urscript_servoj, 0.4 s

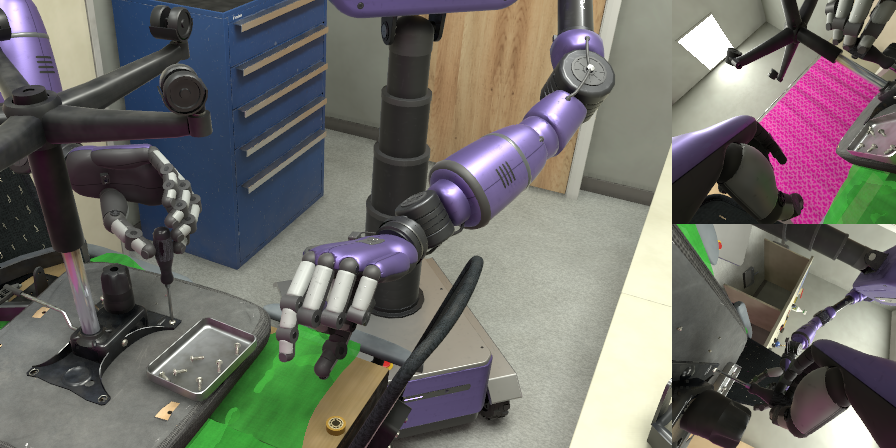R joints -9 102 -53 102 -136 -64 118, 532 -662 908, 96 18 -22, -17 98 6, 26, tips 26 56 218, 37 107 219, 7 109 219, -21 102 213, -48 106 191. L joints 59 -15 -93 49 119 19 -68, 811 -475 846, 55 -51 -66, -27 64 -72, 45, tips 27 -33 218, 27 -132 220, 11 -76 130, -17 -71 116, -37 -68 104. Torso joints 507. Camera 1647 -705 1605, -81 26 -52, 29 96 2
servoj([-0.1592, 1.7727, -0.9242, 1.7781, -2.3729, -1.1218, 2.0619]) # right
rq_move(216) # right
set_thumb([0.026, 0.056, 0.218]) # right
set_index([0.037, 0.107, 0.219]) # right
set_middle([0.007, 0.109, 0.219]) # right
set_ring([-0.021, 0.102, 0.213]) # right
set_little([-0.048, 0.106, 0.191]) # right
servoj([1.0293, -0.2669, -1.6158, 0.8507, 2.0810, 0.3313, -1.1891]) # left
rq_move(187) # left
set_thumb([0.027, -0.033, 0.218]) # left
set_index([0.027, -0.132, 0.220]) # left
set_middle([0.011, -0.076, 0.130]) # left
set_ring([-0.017, -0.071, 0.116]) # left
set_little([-0.037, -0.068, 0.104]) # left
set_torso([0.507])

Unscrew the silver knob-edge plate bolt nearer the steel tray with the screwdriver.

servoj([-0.1084, 1.8062, -1.0329, 1.9605, -2.0362, -1.0434, 1.7964]) # right
rq_move(238) # right
set_thumb([0.029, 0.084, 0.209]) # right
set_index([0.036, 0.090, 0.214]) # right
set_middle([0.008, 0.099, 0.215]) # right
servoj([1.0293, -0.2672, -1.6160, 0.8499, 2.0809, 0.3311, -1.1886]) # left
set_index([0.026, -0.131, 0.220]) # left
set_middle([0.011, -0.076, 0.129]) # left
set_ring([-0.018, -0.071, 0.115]) # left
